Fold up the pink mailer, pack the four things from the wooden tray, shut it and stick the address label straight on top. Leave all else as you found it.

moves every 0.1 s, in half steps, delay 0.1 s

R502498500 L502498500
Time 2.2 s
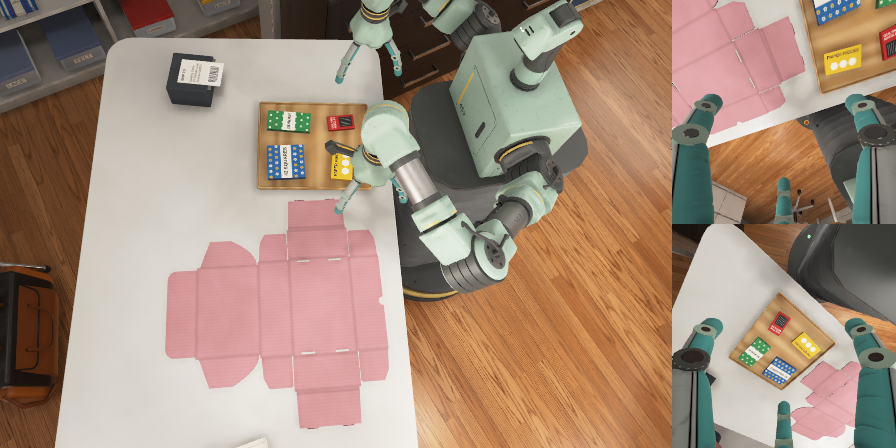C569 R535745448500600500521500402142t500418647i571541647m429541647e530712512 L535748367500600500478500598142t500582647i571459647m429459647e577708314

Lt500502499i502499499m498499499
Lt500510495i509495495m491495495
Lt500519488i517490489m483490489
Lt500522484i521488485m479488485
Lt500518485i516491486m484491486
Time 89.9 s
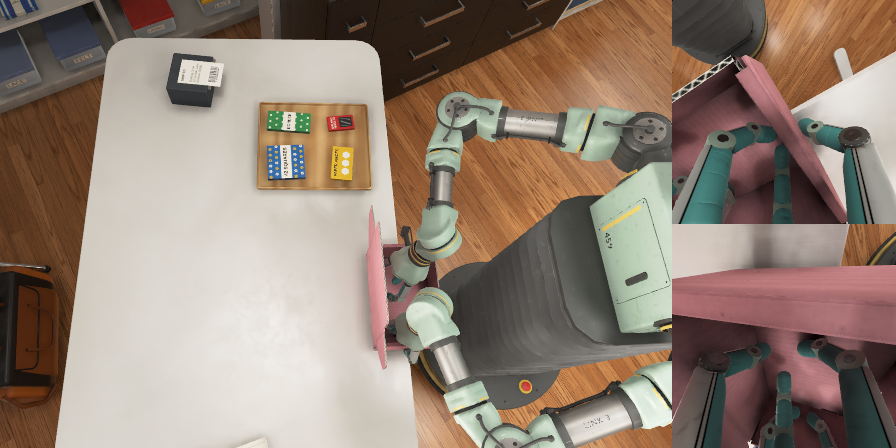C569 R556806327470593477586516452036t500474647i525512646m478513647e587740409 L565805294501600491506491401023t500526646i511489641m486489642e595739237

Ri522513505 L500498498t500471486i482515487m519514487
Ri521513505 L500498496t500471486i487513491m513512491
L500498498498500500500
Ri521514506 L502498500
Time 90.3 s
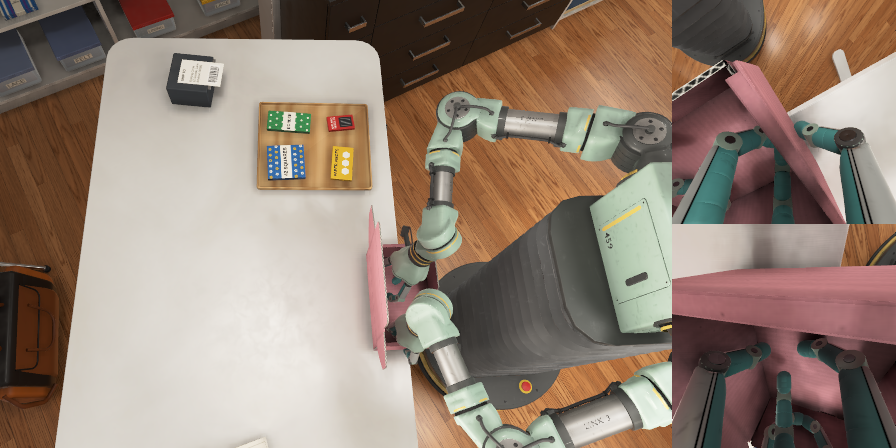C569 R556806327470593478586517452037t500474647i525511646m478513647e587740409 L565806293501600490506490401004t500516644i505496638m494496638e595738236

Ri520515506 Lt500478488i487509491m514508491
Ri519515506 Li486510491m514509491
Ri519516505 Lt500478488
L500498504500502500500i486510490m514509490
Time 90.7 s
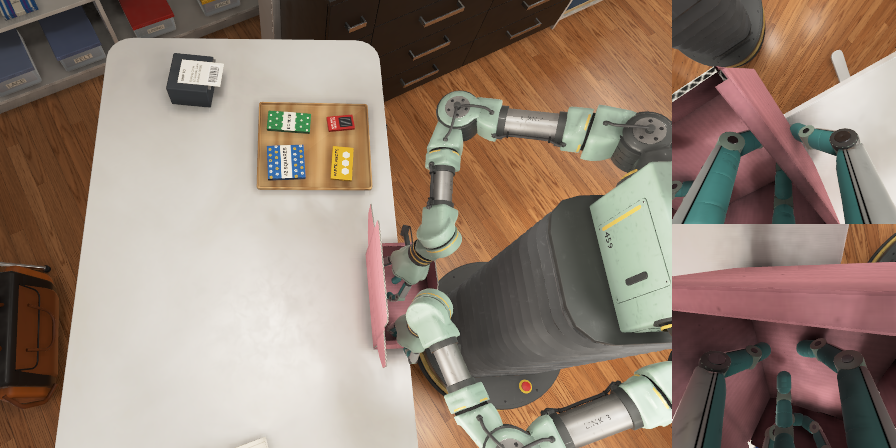C569 R556806328470593478586517452036t500474647i524511647m478513647e587740409 L565806293501599490506490401004t500516645i504496639m494496639e595738236

Ri519516505
Ri519517505
Ri518517505
hold
Ri518517505
Ri518518505
hold
L500500504i487509490
Ri517518505 L502506504t500479488i488509491m512508491
L502512504t500480489i489508492m511507492
L502518504t500481489
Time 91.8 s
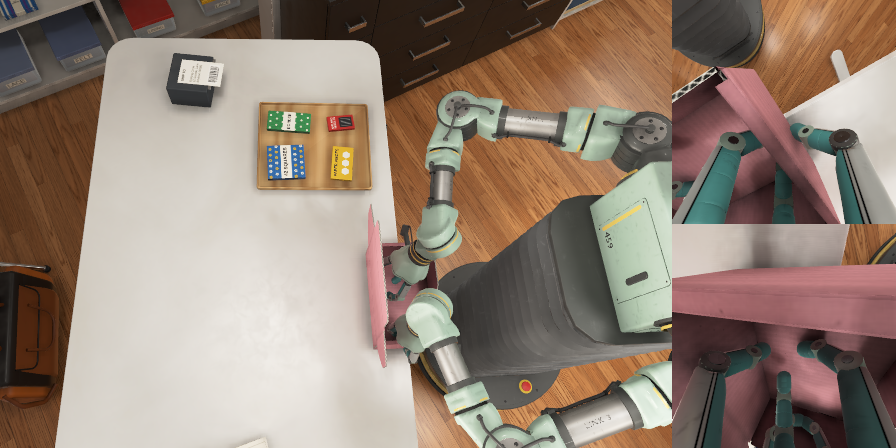C569 R555806328470593478586517452036t500474647i523512647m478513647e587740409 L565806293501599490506490401004t500516645i504496639m494496639e595738236

Ri517519504 L502522504t500481490i490508493m510507493
L502522504
Lt500482490i491507493
Ri517519504 L502508502i491507494m510506494
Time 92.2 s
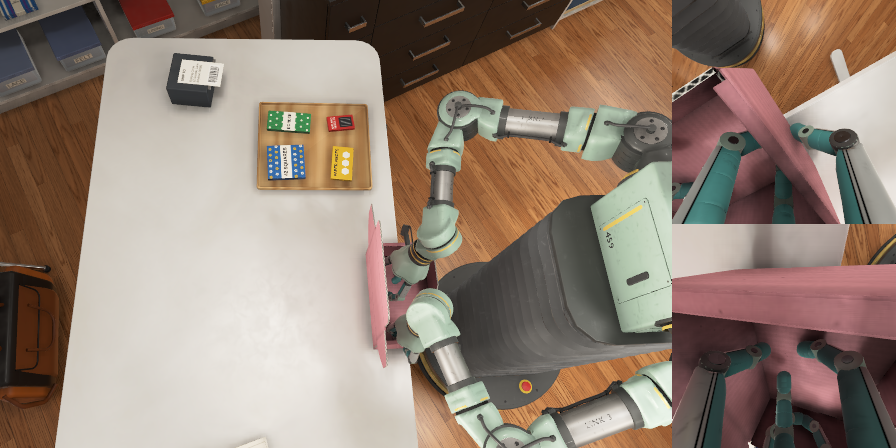C569 R555806328469593478586517452036t500474647i523512647m478513647e587740409 L565806293500599489506489401004t500516645i504496639m494496639e595739237

L502496502t500482491
Ri516520504 L502494504
L502494504
hold
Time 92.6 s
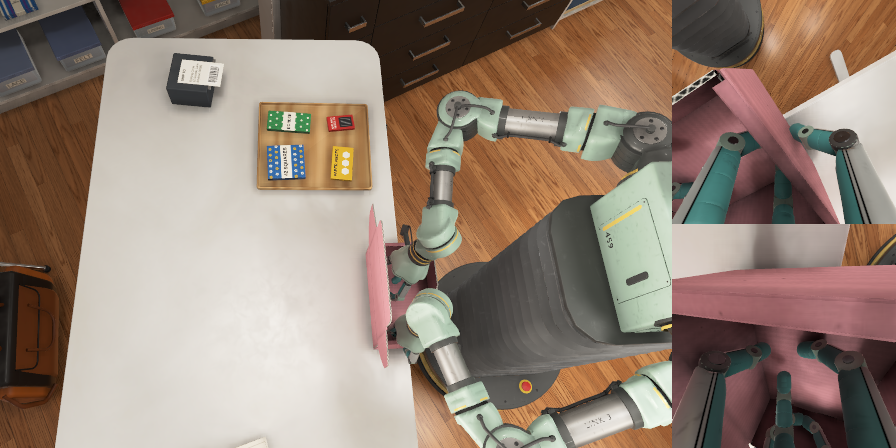C569 R555806328470593478586517452036t500474647i523513646m478513647e587740409 L565806293501599489506489401004t500515645i505495640m494495640e595738236

hold
R508492505498498500500 L502496504
R507470513498496500500 L502496502
R507468513e499476518
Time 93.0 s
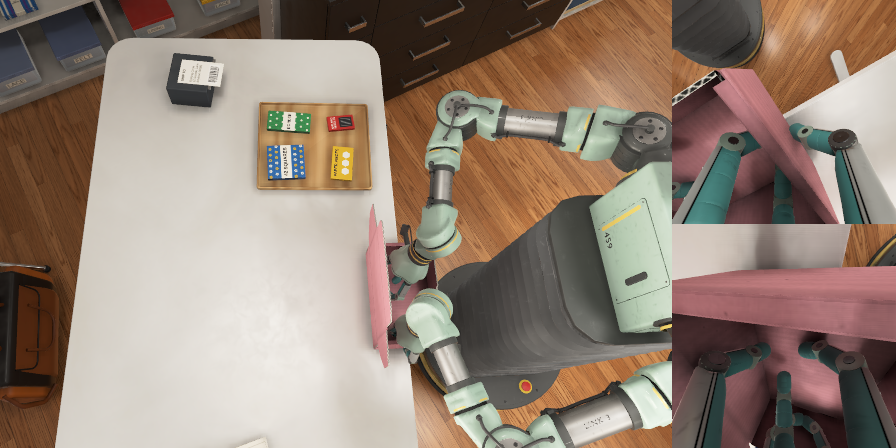C569 R555804328470593478587517453041t500474647i527521649m478513647e587739410 L565806293501599490506490401004t500515645i505494640m493494641e595738236

Ri511512502 Lm510508492
R506488504i498496500 Lt500484491
Ri488485497
Ri487483496 L502498498t500481490i488510491m512509491
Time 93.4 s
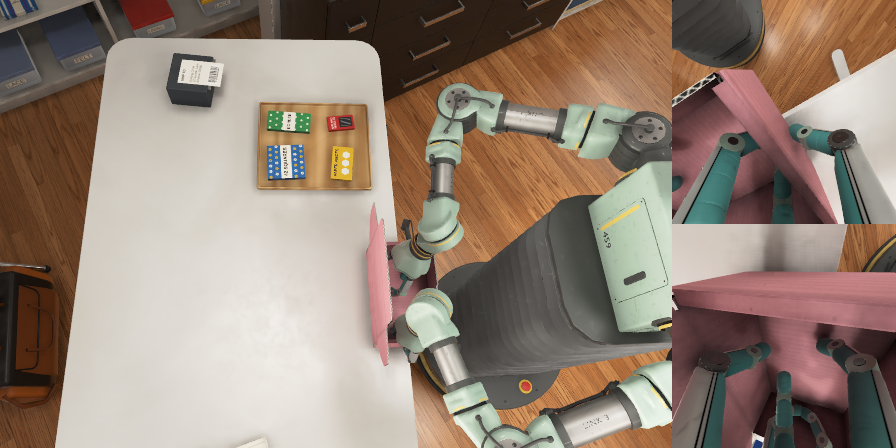C569 R556802330470593477587516454045t500474647i532524650m478513647e587736412 L565805293501599490506490401004t500514645i504494640m493494641e595738236

Ri490489497
Ri495495498
Lm512510491
R502498498 L502500496
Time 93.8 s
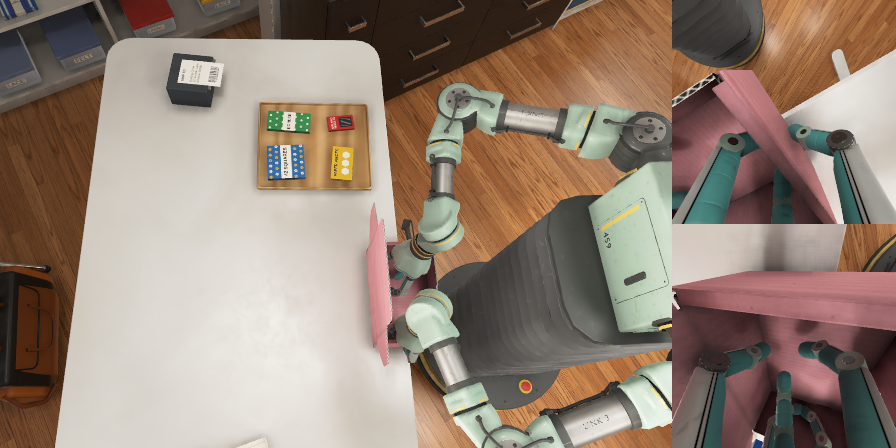C569 R556802330470593477587516454036t500474647i523513647m478513647e587736412 L565806293501599490506490401004t500513645i504493640m493493641e595738236

R502498496
hold
hold
hold
hold
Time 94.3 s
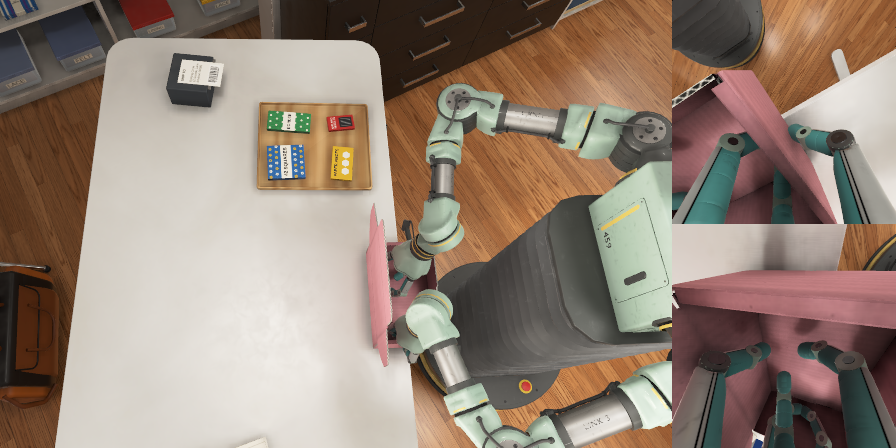C569 R556802329470593477587516454036t500474647i523513647m478513647e587736411 L565806292501599490506490401004t500513645i504493640m493493641e595738235

B505495500
B514487500
B525476500
B534468500
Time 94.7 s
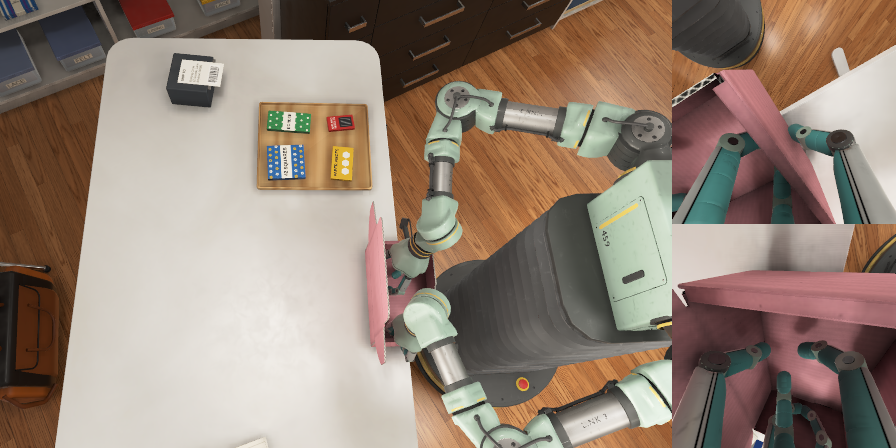C569 R552801333470593477587517454036t500474647i523513647m478513647e581737416 L561805295500600491506491401004t500513645i504493640m494493641e590738240

B541461500
B545458501
B545457501
B542461500
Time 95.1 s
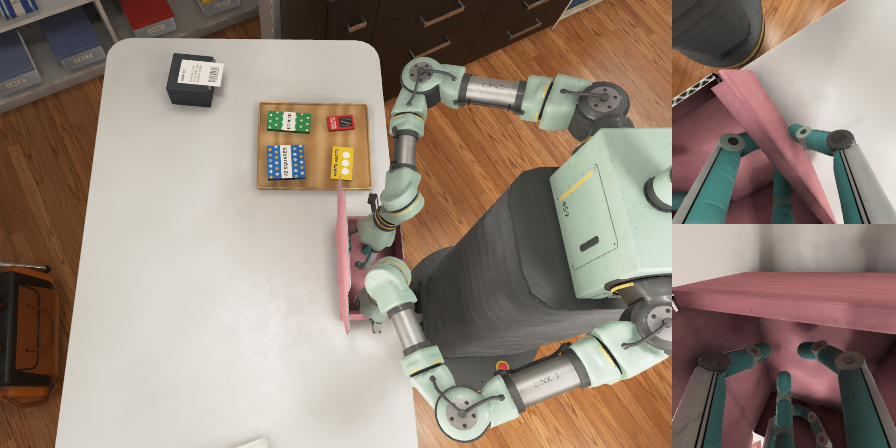C569 R531802350471593477587516454036t500474647i523513647m478513647e562737431 L540806313501599490506490401004t500513645i504493640m494493641e571738256

B536466500
B527474500
B517484500
hold
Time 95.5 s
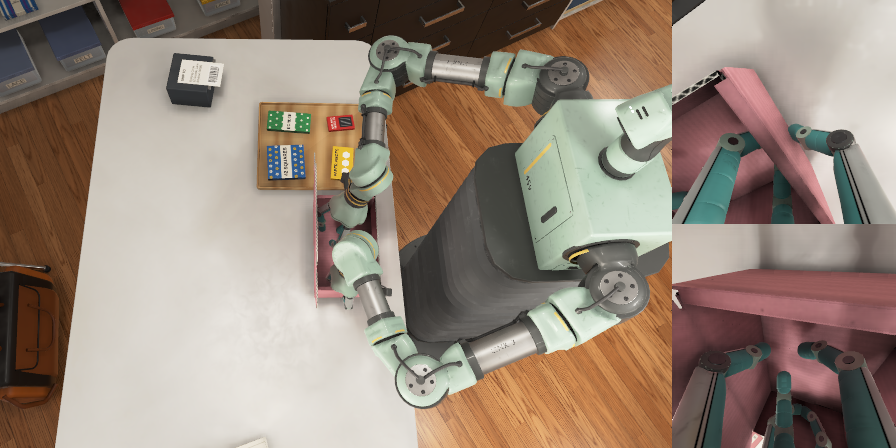C569 R518802361471593476587516454036t500474647i523513647m478513647e550736442 L527806324501599489506489401004t500513645i504493640m494493641e558738266

hold
hold
hold
hold
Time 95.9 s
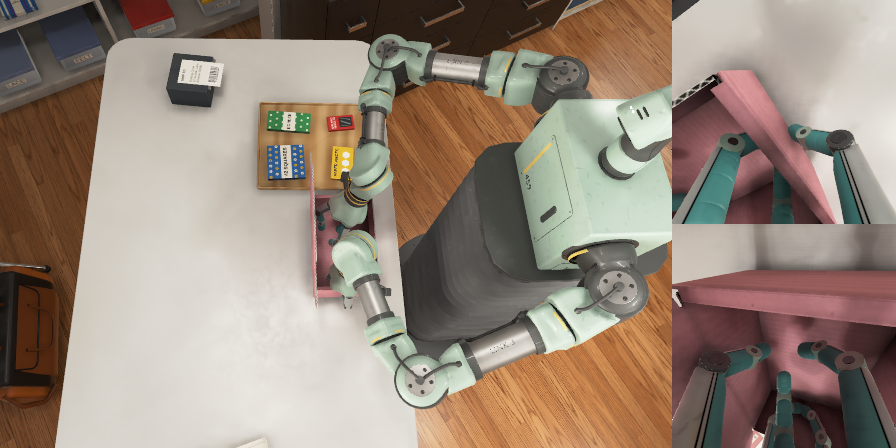C569 R519801360470593477587517454036t500474647i523513647m478513647e549736442 L528806323501600490506490401004t500513645i504493641m493493641e558738266

hold
hold
hold
hold
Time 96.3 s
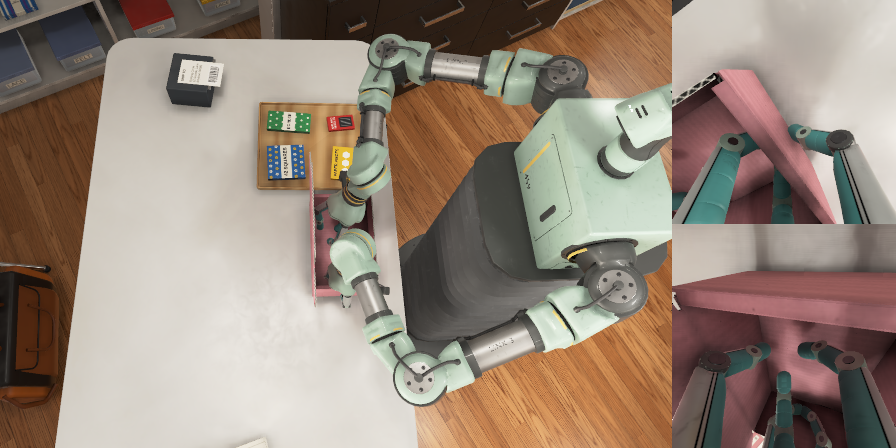C569 R518802360470593477587516454036t500474647i523513647m478513647e549736442 L527806323501599490506490401004t500513645i504493641m494493641e558738267

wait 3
L502498500t500488494i492508494m508507494
Lt500497499i498502499m502502499
Lt500501500i501499500m499499500
Lt500502499i502499500m498499500
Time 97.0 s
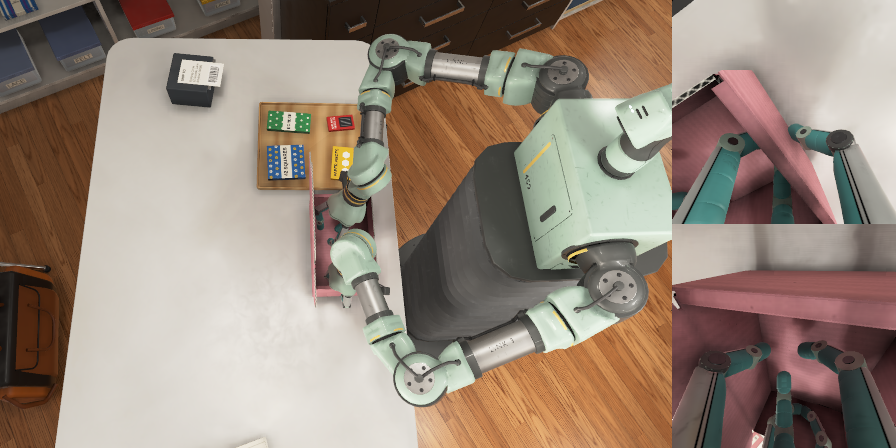C569 R519802360470593477587516454036t500474647i523513647m478513647e549736442 L528806323501599490506490401006t500514645i505493641m493493641e558738267

Lt500503499i503498500m497498500
Lt500506500i505498501m495498501
Lt500508501i511496504m491497503
Lt500507502i512497505m490497504
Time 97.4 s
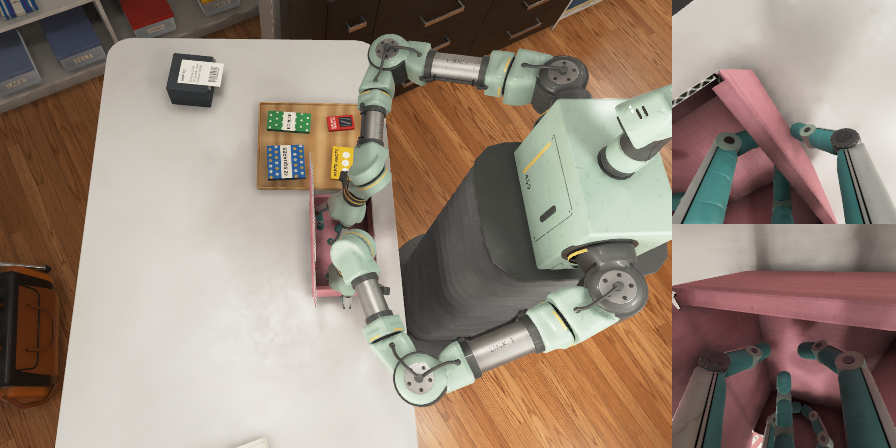C569 R519802360470593477587516454036t500474647i523513647m478513647e549736442 L528806323501599490506490401015t500519645i509490642m489490642e558738267

Li510497503m492498503
Lt500502501i506499502m495498502
Li504499501m497499501
Lt500501500
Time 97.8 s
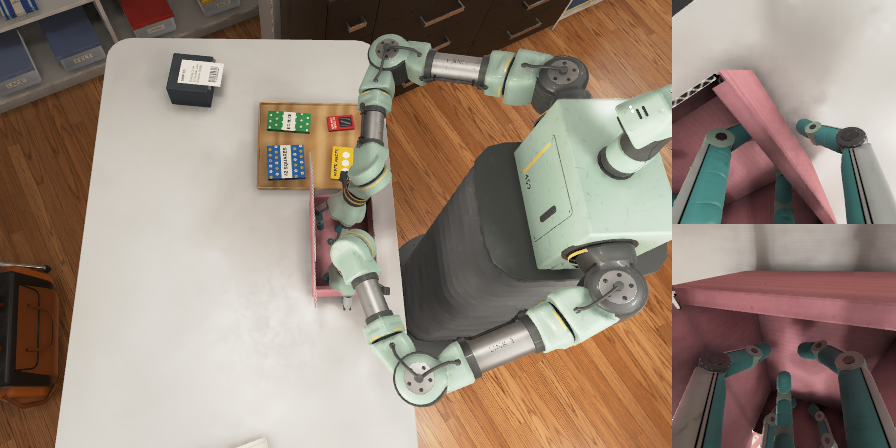C569 R519802360470593477587516454036t500474647i523513647m478513647e549736442 L528806323501599490506490401033t500525647i521487646m479487646e558738267

hold
hold
hold
Lm499500501
hold
L502496500
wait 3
R517500491514482499500t500494500i505503500m494503500 L504448502508500501500t500506500i505497501m495497500
R533502482528466500500t500486500i512507500m487507500 L506398502518498501500i506497501
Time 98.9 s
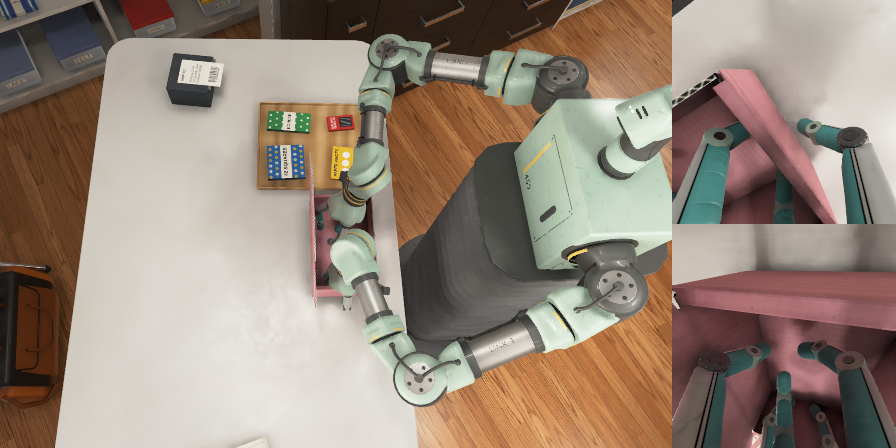C569 R519802360470593477587516454036t500474647i523513647m478513647e549736442 L528805323501599490506490401036t500526647i522487646m477487647e558737266

R544502473538452499500t500483500i515508500m485509500 L505358492534484502500t500505500
R550504472540446497500i511506500 L508352478548464501500
R550504470541444493500t500495500 L507360460565440495500
R548504473539446491500m498501500 L508372450575424487500
